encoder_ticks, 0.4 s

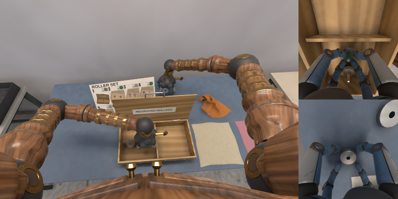R joints 30 74 -119 73 81 -58 -86, 729 -185 22, 0 0 -100, -71 71 0, 76, tips 0 -48 179, 48 0 179, 0 48 179, -48 0 179. L joints 33 55 -125 128 -138 90 -29, 308 1 76, 0 0 -100, -71 -70 0, 25, tips 0 22 179, 22 0 178, 0 -23 179, -23 1 178. Torso joints 495. Base. Camera 106 -6 924, 51 -3 -86, -7 -100 0
2389,2891,694,2875,2974,1387,1075,76,0,-48,179,48,0,179,0,48,179,-48,0,179,2428,2668,629,3505,474,3067,1719,25,0,22,179,22,0,178,0,-23,179,-23,1,178,495,0,0,2048

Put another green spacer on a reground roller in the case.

2389,2891,694,2875,2974,1387,1075,76,0,-48,179,48,0,178,0,48,179,-48,0,179,2428,2668,623,3498,470,3060,1717,10,0,10,172,6,1,170,0,-5,170,-9,0,171,495,0,0,2048
